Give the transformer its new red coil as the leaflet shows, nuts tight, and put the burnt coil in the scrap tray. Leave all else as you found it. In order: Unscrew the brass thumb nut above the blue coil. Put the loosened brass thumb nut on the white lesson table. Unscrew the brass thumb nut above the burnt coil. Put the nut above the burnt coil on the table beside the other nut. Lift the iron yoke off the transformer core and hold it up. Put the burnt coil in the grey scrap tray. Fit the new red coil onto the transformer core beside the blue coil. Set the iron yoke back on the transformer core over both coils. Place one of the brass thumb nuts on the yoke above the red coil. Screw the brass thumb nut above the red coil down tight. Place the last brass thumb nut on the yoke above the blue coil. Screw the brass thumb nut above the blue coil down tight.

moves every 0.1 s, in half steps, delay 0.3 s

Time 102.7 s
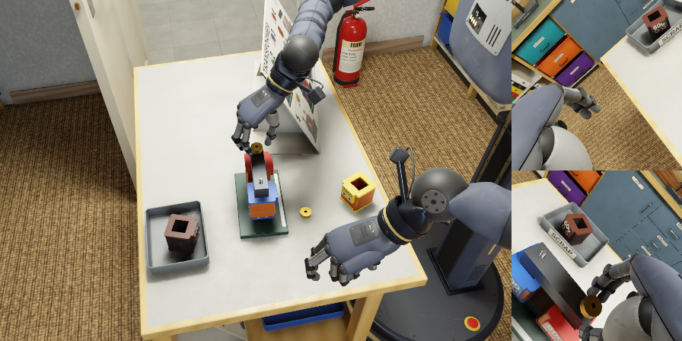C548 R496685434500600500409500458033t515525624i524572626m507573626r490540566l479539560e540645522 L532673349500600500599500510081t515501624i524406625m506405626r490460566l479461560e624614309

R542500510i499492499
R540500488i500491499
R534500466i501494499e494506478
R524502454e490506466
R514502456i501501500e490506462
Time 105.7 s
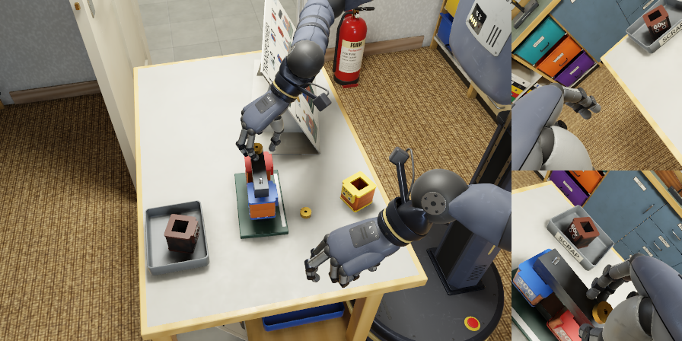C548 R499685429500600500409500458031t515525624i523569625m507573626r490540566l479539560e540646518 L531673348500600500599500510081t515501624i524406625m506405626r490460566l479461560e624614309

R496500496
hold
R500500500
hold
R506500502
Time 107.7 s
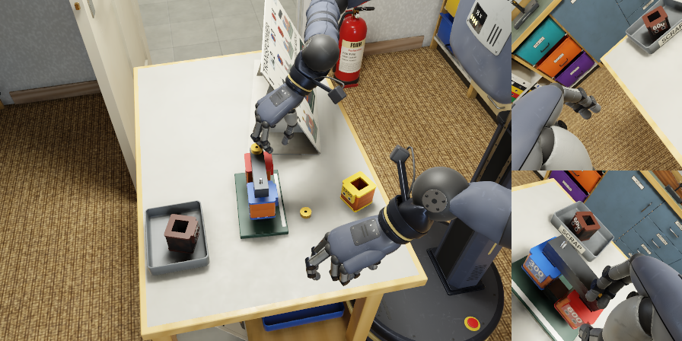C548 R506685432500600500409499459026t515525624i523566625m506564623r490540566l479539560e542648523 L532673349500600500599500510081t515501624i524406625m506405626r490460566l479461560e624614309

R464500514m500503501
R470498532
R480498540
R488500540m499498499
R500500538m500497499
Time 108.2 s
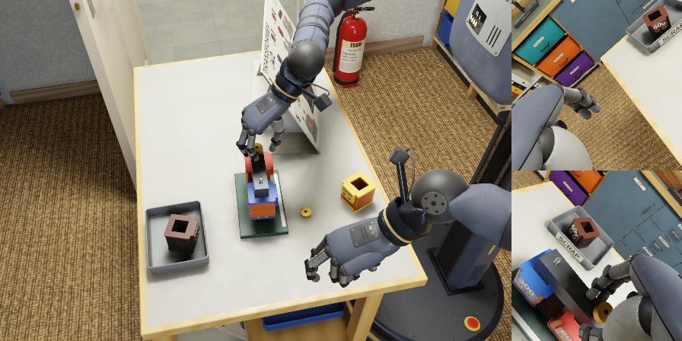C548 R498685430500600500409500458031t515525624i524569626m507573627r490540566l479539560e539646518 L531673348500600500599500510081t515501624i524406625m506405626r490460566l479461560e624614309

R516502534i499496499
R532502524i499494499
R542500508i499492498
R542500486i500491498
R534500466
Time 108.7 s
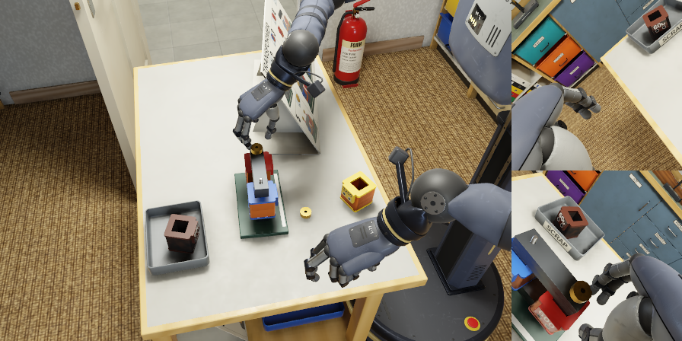C548 R497685440500600500409500459033t515525624i524575626m507570625r490540566l479539560e542645527 L531673348500600500599500510081t515501624i524406625m506405626r490460566l479461560e624614309

R524500454
R516502456i500502501
R504504456i500503501
R486504464m501507502e486496466
R470504478m500508502e486490478
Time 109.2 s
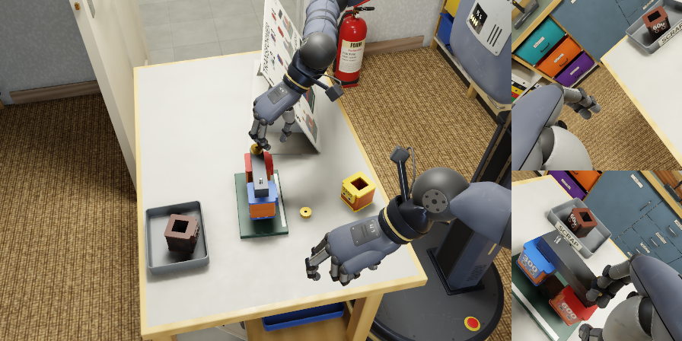C548 R505685436499600500409500459026t515525624i523566624m506565624r490540566l479539560e543647525 L532673349500600500599500510081t515501624i524406625m506405626r490460566l479461560e624614309

R460504494m500508502
R462500514
R472498532m500502501
R482500526m500499500
R488502508m500497500
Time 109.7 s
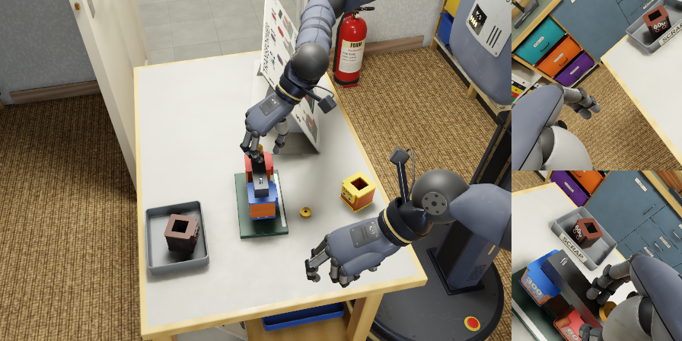C548 R500685428500600500409500458031t515525624i523569625m507572626r490540566l479539560e540647518 L532673348500600500599500511081t515501624i524406625m506405626r490460566l479461560e624614309

R492502496500476500500m500497499
R496500496500442500500
R498500500500422500500
R498498502500418500500t500501500i500499500m500498500
R500498502498418500500t500505500i500495500m500490500
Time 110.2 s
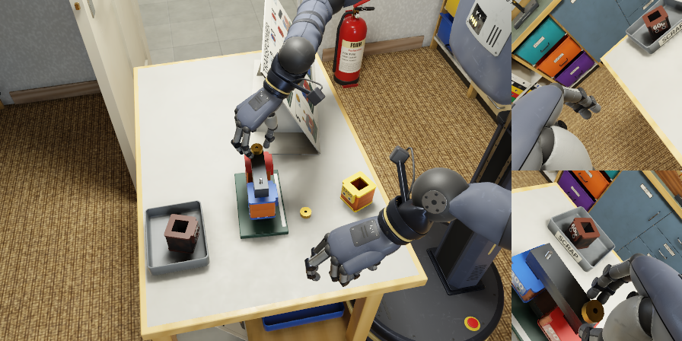C548 R496686432500600500412500452030t515525624i523569625m507571626r490540566l479539560e540645521 L532673349500600500599500510081t515501624i524406625m506405626r490460566l479461560e624614309

R500498500498420500500m500495500
R500498498498444500500t500505500i500495500
R502500498498476500500t500499500i500495500m500501499
R500500500500520500500t500503499i500499499m500498499
R500500502500558500500t501516496i499495498m499492498r500501498l500500498
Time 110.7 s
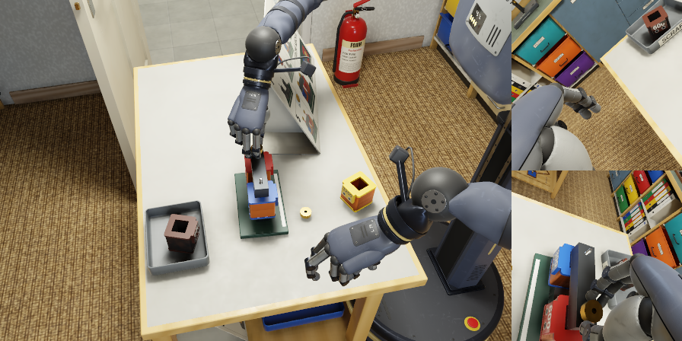C548 R495686432500600501474501403022t515528625i524565625m507565626r490540566l479539560e537637526 L531673349500600500599500510081t515501624i524406625m506405626r490460566l479461560e624614309

R502500502500580500500t502526491i498490496m499487495r500500497l501500497e514524504
R500500500500588500500t503529489i498487496m499485494r500500497
R500500500500592500500t503528488i498486495m499484493r500500497l501501497
R500500500500594500500r500500497
R498500500500596500500t503527489r500500497l500500498
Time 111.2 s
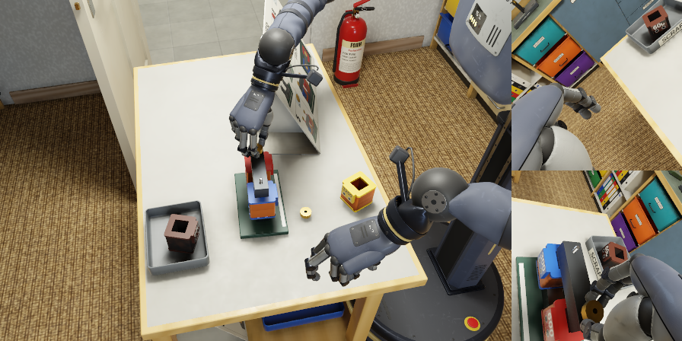C548 R496686432500600501438501421018t515531624i523563625m506564625r490540564l479539557e538640527 L532673349500600500599500510081t515501624i524406625m506405626r490460566l479461560e624614309

R498500500500596500500r500500497l500500498
R498500500502596500500e501520414
R500500500502596500500r500501497l500501498
R500498502502588500500
R500498502502566500500
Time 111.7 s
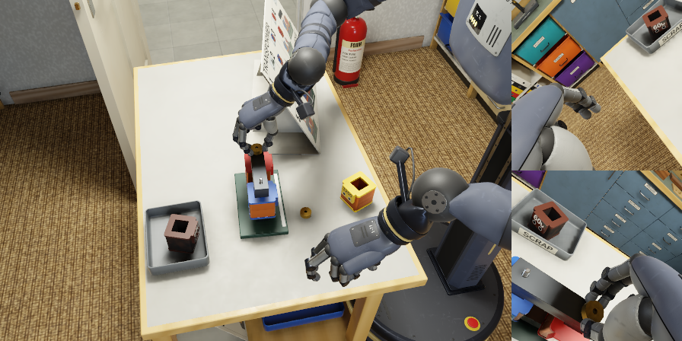C548 R495686432500600499400500499017t515531624i524562625m505564625r491540559l479540554e540649513 L532673348500600500599500510081t515501624i524406625m506405626r490460566l479461560e624614309

R500500502502548500500r499501499l500501499
R502498500500540500500e486476466
R502498500500540500500e456432486
R500500502500530500500t502527489r500502499l500501499e458432494
hold
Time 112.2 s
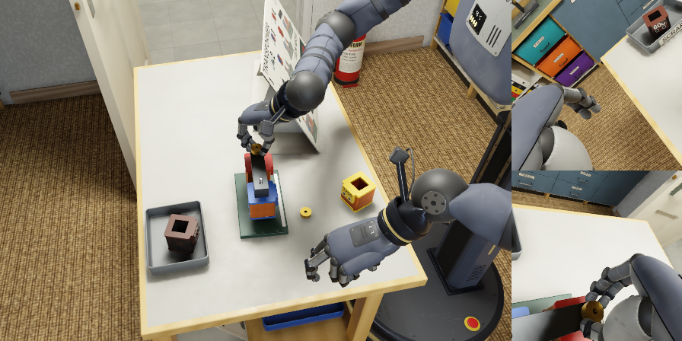C548 R495686432500600500421500561017t516531624i524562625m505564625r490541557l478541552e542652492 L531673348500600500599500510081t515501624i524406625m506405626r490460566l479461560e624614309

R502498502
R502498502500500498500
hold
Rt502526490i498488496
Rt501513496i499494498m500493497
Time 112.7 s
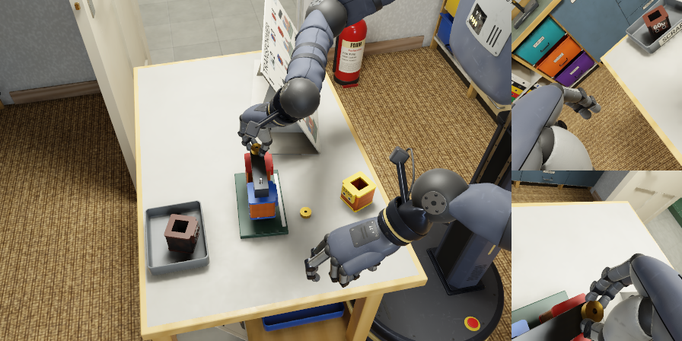C548 R495686432499600500432499573017t515531624i524562625m505563625r490543556l478542551e536642490 L531673348500600500599500510081t515501624i524406625m506405626r490460566l479461560e624614309

Rt500499500i500501500m500499500e494492504
R502500502t500498500i500502500m500501500
Rt500498500i500502500m500502500
hold
hold
R500500500500470500500t500496500i500504500m500503500r500499502l500499501e486478530
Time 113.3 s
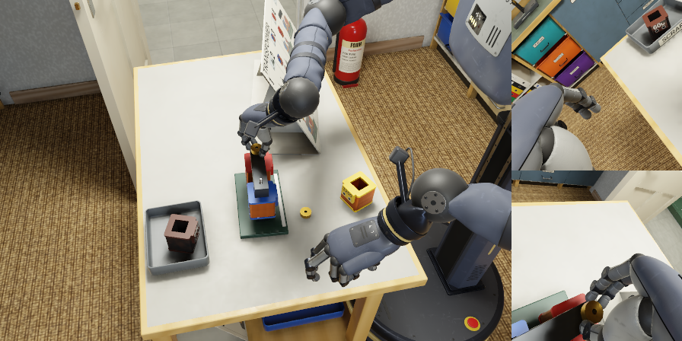C548 R495686432500600500432500574021t516528624i524564625m505565625r490543556l478542551e535641490 L531673349500600500599500510081t515501624i524406625m506405626r490460566l479461560e624614309

R500500500500426500500i500506500r500498506l501497503e477464572
R500498502500400500500t500497500i500504500m501503500r500499504l501497504
R502500504500390498500i500501500m501501500r500497504l501499506
R502500502498388498500r500498504l500500505
R500498500498390500500
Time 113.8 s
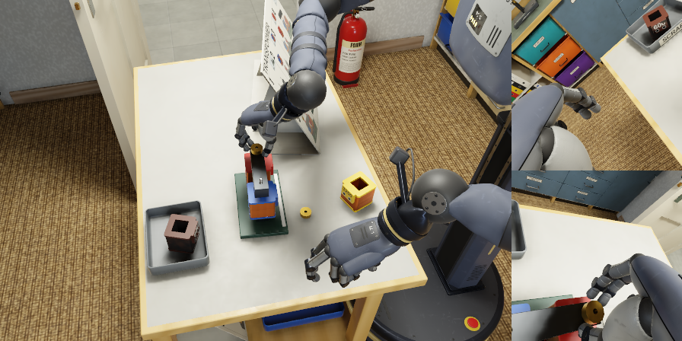C548 R495686432500600501411500545030t516524624i524570625m505568625r490541560l478540553e532637498 L531673348500600500599500510081t515501624i524406625m506405626r490460566l479461560e624614309

R500498498498394500500l500500502
R500498498498398500500r500500502e503462560
R500498500498406500500
R498498500498418500500r500501501
R498498500498428500500r500501501
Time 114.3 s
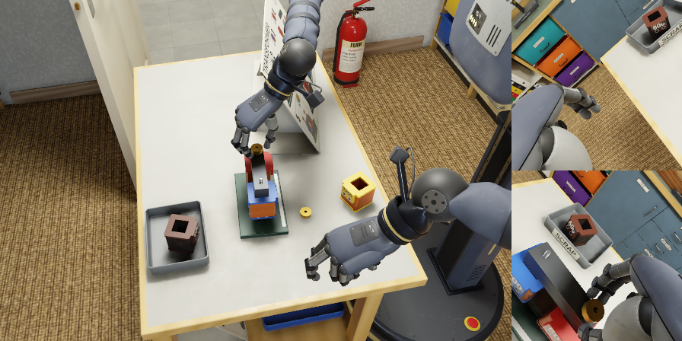C548 R496686432500600501415501447031t515524624i524570625m506569625r490539564l478539559e532630522 L532673349500600500599500510081t515501624i524406625m506405626r490460566l479461560e624614309

R496496500498432500500
R496498500498432500500
R498498498498432498500
R500498498498430498500
R500498498500418500500e496536444
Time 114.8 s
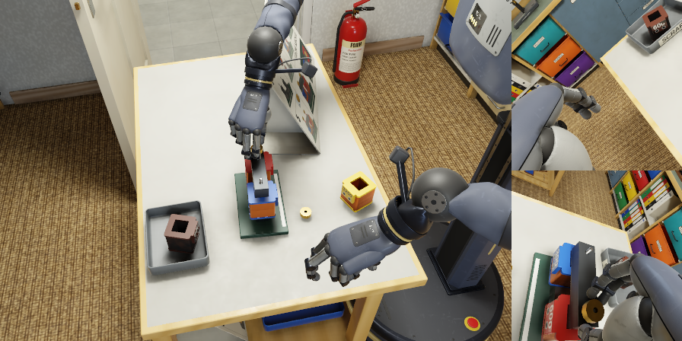C548 R495686432499600501473501404031t515524624i524570625m506569625r490540566l479539559e532622527 L532673349500600500599500510081t515501624i524406625m506405626r490460566l479461560e624614309

R500500498500406500500
R502502500500398500500
R500500500500392500500t500501500m500498500
R500500498500392500500t500509500i500491500m500495500
R500500498502396502500t500510500i500490500m500495500
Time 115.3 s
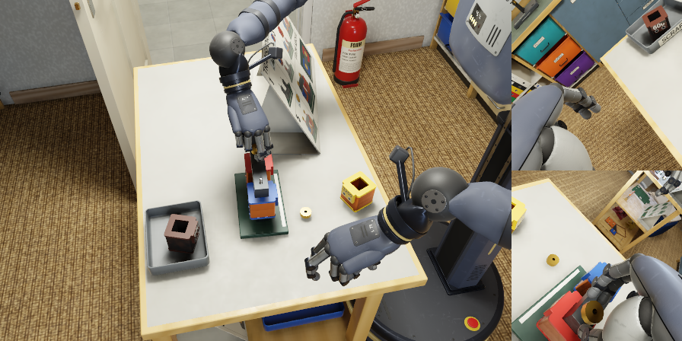C548 R495686432500600500548500412030t515524624i524569625m506569625r490540566l479539559e530628514 L531673349500600500599500510081t515501624i524406625m506405626r490460566l479461560e624614309

R500498500504422502500t499501500i500496500m500495500
R502496500504462500500t499497500i499501500m500495500
R500498502502512500500t500512496i499494498m500496498r500500499
R498500504502560502500t502525492i498488497m499492496r500500497l500500497e485516592
R498502506502588502500t503531489i498486495m499490494l501500497
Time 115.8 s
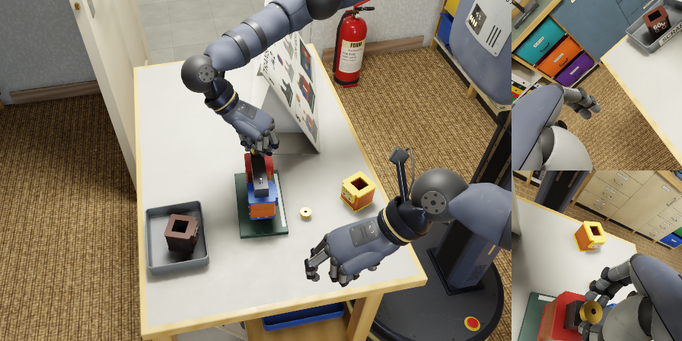C548 R495686432500600499597500476021t516528625i524564626m506564625r490540566l479539559e530623481 L531673348500600500599500510081t515501624i524406625m506405626r490460566l479461560e624614309

R502500504500598500500t505530489i497485495m499489495r500500497
R502500504500600500500t507529489r500500497l501501498e509520626
R502500502500600500500t509529489r500500497l500500498
R502500502500596500500i498485494r500500497l500500498
R502500502498588502500r500500497l500500498
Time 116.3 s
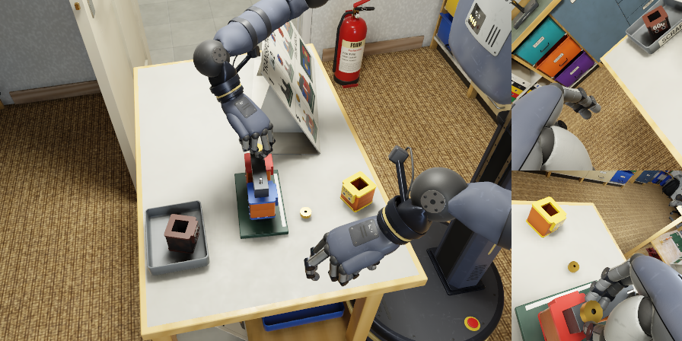C548 R495686432500600500565500424016t511530624i523562625m505561624r490540563l479539556e529628501 L531673349500600500599500510081t515501624i524406625m506405626r490460566l479461560e624614309

R502500502498584502500e511486560
R502500502498580500500t512529488m500488494r500501498l500501498e510490544
R502500500498578500500e518522528
R502500500500580500500t516528489m500486494r500501498e528560510
R502498500500588502500e528568492
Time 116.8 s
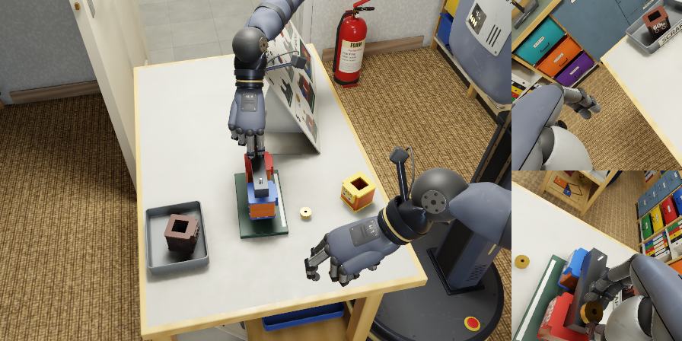C548 R495686432500600501487501401015t508531623i524561625m505562624r490540559l479540553e532628524 L531673349500600500599500510081t515501624i524406625m506405626r490460566l479461560e624614309

R502498500500596502500t519527489i497486495m499485493r499501499l500501499
R504498498500600502500t520526490i496483494
R504498498500600502500
R510496490500598502500t510524491i496483495m500495499r500502499
R510496486500580502500t509519493i496483495m500499501e497520426
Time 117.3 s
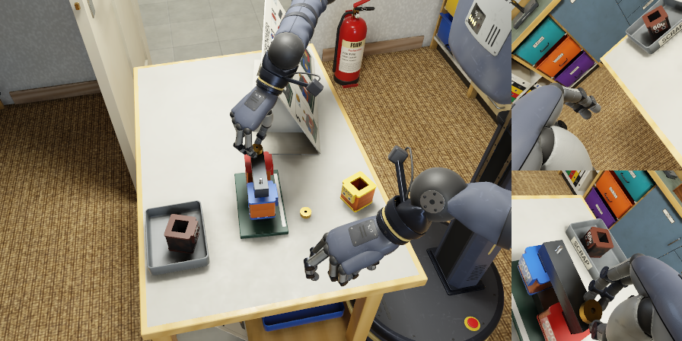C548 R494686433500600501419501441010t507535622i525563625m506558623r490541557l478541551e538640525 L531673349500600500599500510081t515501624i524406625m506405626r490460566l479461560e624614309

R508494480500542502500t508514495i497486496m500500502
Rt510509498i498488497m500500502 L502500494
Rt510505500i498491498m501502502
Rt511502501i499493498m501503501
R508496484498490500500t511500501i499494498m501504501
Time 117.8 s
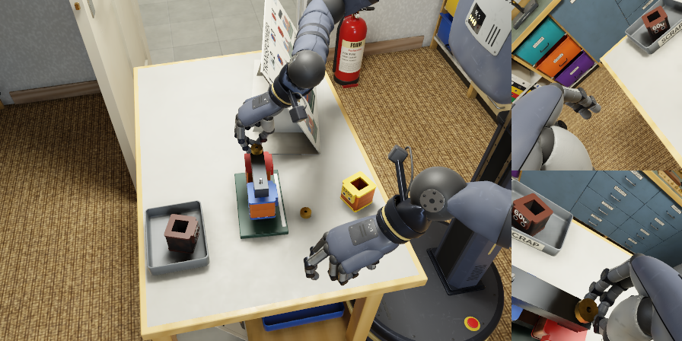C548 R495686434500600501400500503001t505541621i524561626m505553622r490543556l478542551e539647512 L531673349500600500599500510081t515501624i524406625m506405626r490460566l479461560e624614309

R506496484498472500500t511493502i499501499m500509502r500498504l500500502
R506496486498466500500t510483503i500509499m500516502r500496506l501498506 L502500498
R508496486498480502500t510480502i500513499m500517501r500498509l501498505
R504496492500494502500t508484500i500511499r500499506l500499503
Rt503492500r500501503l500500502
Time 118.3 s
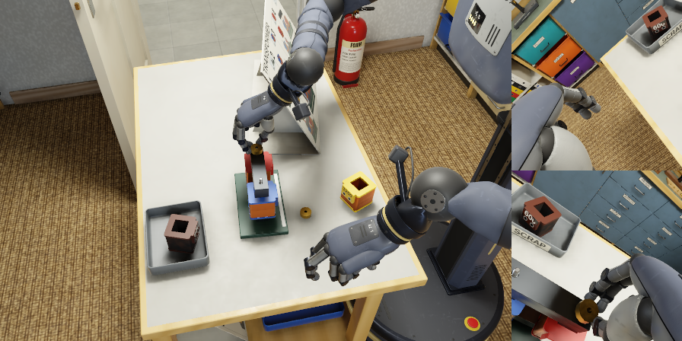C548 R494686434500600501400501491012t506536622i524563626m506561625r490542558l478542552e538646513 L531673349500600500599500510081t515501624i524406625m506405626r490460566l479461560e624614309

R498490500t500498500i500502500r500500502
R500470502l500500502 L498500504
R514458492500490500500i500499500
R538464472500474500500
R560480455500460500500 L502500498
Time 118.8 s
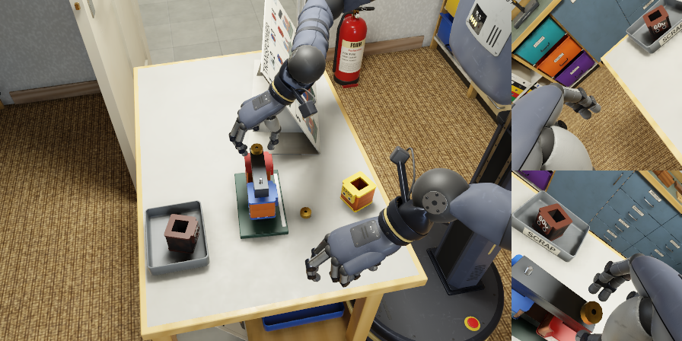C548 R495684432500600501401500485043t515517624i524576625m506575625r490540566l478540558e538645514 L532673348500600500599500511081t515501624i524406625m506405626r490460566l479461560e625614309

R574500445500452500500l501499501e498498494 L502500498
R576522445500448500500
R568544451500444498500
R560564459500442498500
R546578466498444500500
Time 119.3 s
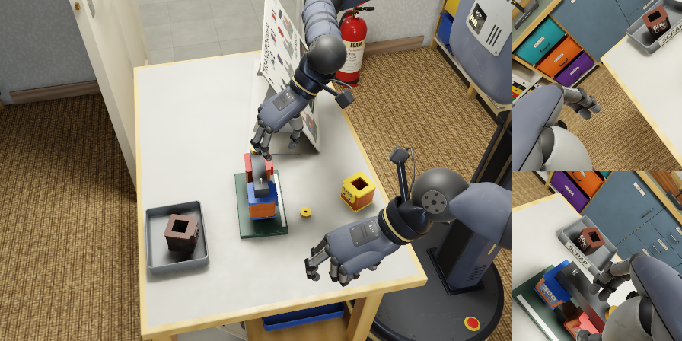C548 R509679422499600501411500454042t515518624i524575625m506575625r490540566l479539559e537643513 L532673348500600500599500510081t515501624i524406625m506405626r490460566l479461560e624614309

R538584474498448500500
R530582478498454500500e506510500
R526570482498462498500e502506494
R518550486500472500500
R510532492500482500500
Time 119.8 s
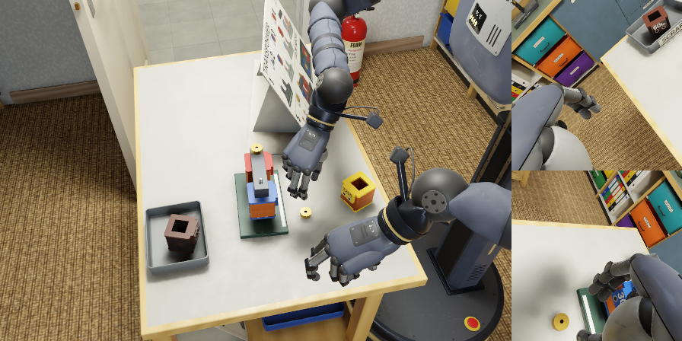C548 R524698412499600501446500416042t515518624i524575625m506575625r490540566l479539560e540648513 L532673349500600500599500510081t515501624i524406625m506405626r490460566l479461560e624614309

R504514498
hold
hold
hold
R484514510
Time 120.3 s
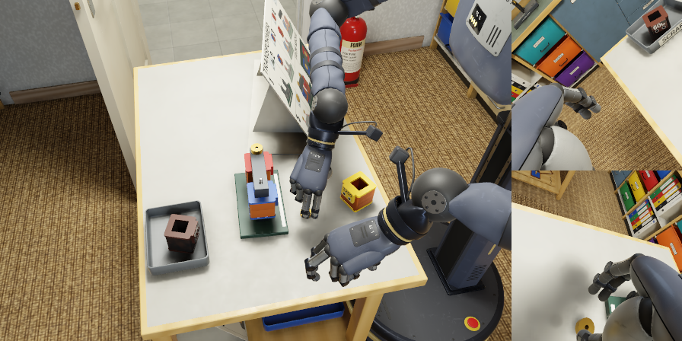C548 R527708409500600501463500407042t515518624i524575625m506575625r490540566l479539560e540649511 L531673348500600500599500510081t515501624i524406625m506405626r490460566l479461560e624614309

R472528518
R478538516
R490540508t500504500i500497500m500496500
R498536502t500511500i500489500m500488500
R500528500t500511500m500488500
